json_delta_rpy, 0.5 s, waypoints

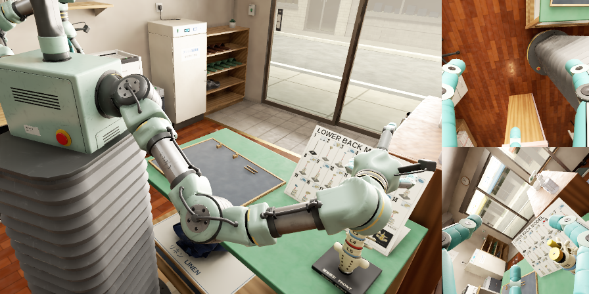R 88 -813 441, 96 -26 -3, -6 -7 -100, 102, tips 0 -60 147, 51 30 147, -51 30 147. L 344 293 454, 0 0 -100, 0 -100 0, 142, tips 0 82 147, 71 -41 147, -71 -41 147. Base. Camera -592 -663 778, 82 28 -49, 34 -94 3

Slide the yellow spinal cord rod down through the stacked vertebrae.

{"right": {"position": {"x": -6.6, "y": 2.1, "z": 8.9}, "rotation": {"roll": 0.0, "pitch": -0.1, "yaw": 0.1}, "grip": 0.73, "thumb": {"thumb_x": 0.0, "thumb_y": -0.9, "thumb_z": 0.3}, "index": {"index_x": 0.5, "index_y": 0.4, "index_z": -0.1}, "middle": {"middle_x": -0.6, "middle_y": 0.2, "middle_z": -0.1}}, "left": {"position": {"x": 0.6, "y": -0.3, "z": 0.0}}, "base": {"forward": 0.0, "left": -0.1, "turn_left": 0.0}}
